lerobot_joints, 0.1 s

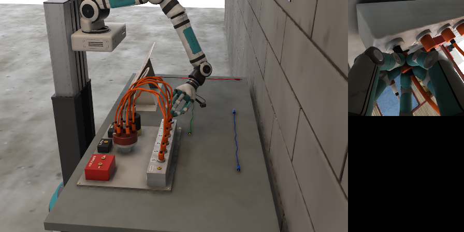R joints 16 67 85 -52 66 155, 478 -308 107, -50 -61 -62, -43 -45 79, 19, tips 0 -15 145, 14 -4 147, 10 15 147, -11 15 147, -15 -4 146. Torso joints 867. Base. Camera 635 -1882 832, -9 90 -42, 100 10 0
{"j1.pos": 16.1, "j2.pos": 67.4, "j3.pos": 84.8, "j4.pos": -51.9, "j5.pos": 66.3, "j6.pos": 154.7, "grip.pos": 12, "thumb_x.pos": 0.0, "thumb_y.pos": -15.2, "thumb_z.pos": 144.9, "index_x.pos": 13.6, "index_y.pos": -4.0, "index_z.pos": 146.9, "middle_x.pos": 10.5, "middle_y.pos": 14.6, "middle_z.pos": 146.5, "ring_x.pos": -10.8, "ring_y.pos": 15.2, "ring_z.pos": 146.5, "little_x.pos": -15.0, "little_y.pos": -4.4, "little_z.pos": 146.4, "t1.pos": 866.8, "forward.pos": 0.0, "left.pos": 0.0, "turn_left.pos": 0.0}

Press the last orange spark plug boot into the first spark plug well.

{"j1.pos": 16.2, "j2.pos": 68.5, "j3.pos": 84.4, "j4.pos": -52.2, "j5.pos": 65.8, "j6.pos": 155.2, "grip.pos": 2, "thumb_x.pos": 0.0, "thumb_y.pos": -13.0, "thumb_z.pos": 144.0, "index_x.pos": 5.2, "index_y.pos": -1.5, "index_z.pos": 142.5, "middle_x.pos": 4.9, "middle_y.pos": 7.7, "middle_z.pos": 142.2, "ring_x.pos": -5.2, "ring_y.pos": 7.8, "ring_z.pos": 142.3, "little_x.pos": -7.0, "little_y.pos": -2.2, "little_z.pos": 142.3, "t1.pos": 866.7, "forward.pos": 0.0, "left.pos": -0.1, "turn_left.pos": 0.0}
